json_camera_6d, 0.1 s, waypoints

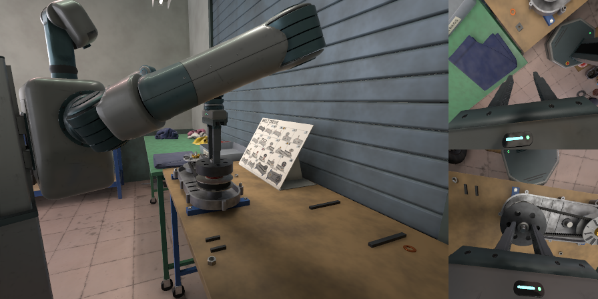R -35 30 795, 1 98 21, -34 -20 92, 40. L -387 -137 1223, 1 98 21, -17 21 -96, 56. Base. Camera 1188, -1 -98 -21
{"right": {"position": [-0.035, 0.030, 0.795], "rotation": [-0.939, 0.078, -0.334, -0.343, -0.198, 0.918], "gripper": 0.040}, "left": {"position": [-0.387, -0.137, 1.223], "rotation": [0.985, 0.031, -0.168, -0.171, 0.212, -0.962], "gripper": 0.056}, "base": [0.000, 0.000, 0.000]}

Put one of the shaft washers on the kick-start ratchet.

{"right": {"position": [-0.035, 0.020, 0.793], "rotation": [-0.937, 0.075, -0.341, -0.349, -0.200, 0.916], "gripper": 0.040}, "left": {"position": [-0.377, -0.133, 1.224], "rotation": [0.985, 0.031, -0.168, -0.171, 0.212, -0.962], "gripper": 0.056}, "base": [0.000, 0.000, 0.000]}
